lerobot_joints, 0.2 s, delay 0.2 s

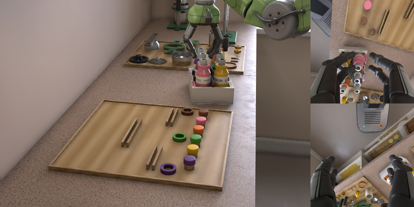R joints -8 -54 89 83 105 165 23, 356 -157 219, 0 0 -100, 0 100 0, 126, tips 18 -74 147, 18 74 147, -18 74 147, -18 -74 147. L joints -3 -17 68 63 116 152 -10, 480 180 178, 0 0 -100, 63 78 0, 33, tips 18 24 146, 18 -24 147, -18 -24 146, -18 24 147. Torso joints 788. Base. Camera -437 1155 591, 70 -60 -40, -65 -76 0
{"right_j1.pos": -8.5, "right_j2.pos": -53.7, "right_j3.pos": 89.2, "right_j4.pos": 82.7, "right_j5.pos": 105.1, "right_j6.pos": 164.7, "right_j7.pos": 23.5, "right_grip.pos": 100, "right_thumb_x.pos": 18.4, "right_thumb_y.pos": -73.8, "right_thumb_z.pos": 146.7, "right_index_x.pos": 18.4, "right_index_y.pos": 73.6, "right_index_z.pos": 146.7, "right_middle_x.pos": -18.4, "right_middle_y.pos": 73.6, "right_middle_z.pos": 146.7, "right_ring_x.pos": -18.4, "right_ring_y.pos": -73.6, "right_ring_z.pos": 146.7, "left_j1.pos": -2.6, "left_j2.pos": -16.7, "left_j3.pos": 68.0, "left_j4.pos": 63.3, "left_j5.pos": 116.2, "left_j6.pos": 152.1, "left_j7.pos": -9.9, "left_grip.pos": 26, "left_thumb_x.pos": 18.2, "left_thumb_y.pos": 24.4, "left_thumb_z.pos": 146.3, "left_index_x.pos": 18.4, "left_index_y.pos": -24.5, "left_index_z.pos": 146.6, "left_middle_x.pos": -18.4, "left_middle_y.pos": -24.5, "left_middle_z.pos": 146.2, "left_ring_x.pos": -18.4, "left_ring_y.pos": 24.4, "left_ring_z.pos": 146.7, "t1.pos": 788.0, "forward.pos": 0.0, "left.pos": 0.0, "turn_left.pos": 0.0}

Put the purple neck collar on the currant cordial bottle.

{"right_j1.pos": -8.4, "right_j2.pos": -53.4, "right_j3.pos": 89.1, "right_j4.pos": 82.5, "right_j5.pos": 105.1, "right_j6.pos": 164.7, "right_j7.pos": 23.5, "right_grip.pos": 100, "right_thumb_x.pos": 18.4, "right_thumb_y.pos": -73.8, "right_thumb_z.pos": 146.7, "right_index_x.pos": 18.4, "right_index_y.pos": 73.6, "right_index_z.pos": 146.7, "right_middle_x.pos": -18.4, "right_middle_y.pos": 73.6, "right_middle_z.pos": 146.7, "right_ring_x.pos": -18.4, "right_ring_y.pos": -73.6, "right_ring_z.pos": 146.7, "left_j1.pos": 9.4, "left_j2.pos": -27.4, "left_j3.pos": 68.9, "left_j4.pos": 73.0, "left_j5.pos": 115.5, "left_j6.pos": 152.8, "left_j7.pos": -6.9, "left_grip.pos": 27, "left_thumb_x.pos": 18.1, "left_thumb_y.pos": 24.6, "left_thumb_z.pos": 146.3, "left_index_x.pos": 18.4, "left_index_y.pos": -25.4, "left_index_z.pos": 146.6, "left_middle_x.pos": -18.4, "left_middle_y.pos": -25.4, "left_middle_z.pos": 146.2, "left_ring_x.pos": -18.4, "left_ring_y.pos": 25.1, "left_ring_z.pos": 146.7, "t1.pos": 788.1, "forward.pos": 0.0, "left.pos": -0.1, "turn_left.pos": 0.0}
